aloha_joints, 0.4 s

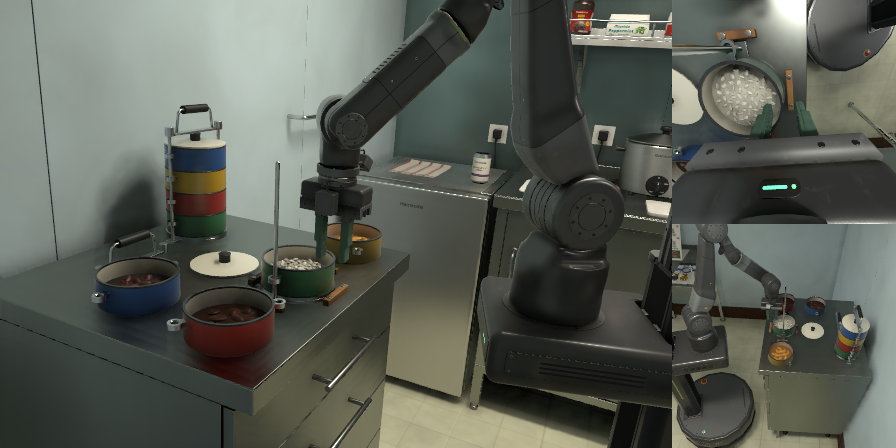R joints -18 27 108 -1 44 -55, 439 50 83, 1 -1 -100, -96 28 -2, 32. Torso joints 502. Base. Camera 289 916 404, 16 -94 -29, -98 -18 6
[-0.310, 0.479, 1.880, -0.020, 0.772, -0.969, 0.29, 0.502, 0.000, 0.000, 0.000]

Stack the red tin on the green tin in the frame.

[-0.493, 0.417, 1.798, -0.015, 0.924, -0.628, 0.29, 0.501, 0.000, 0.000, 0.000]
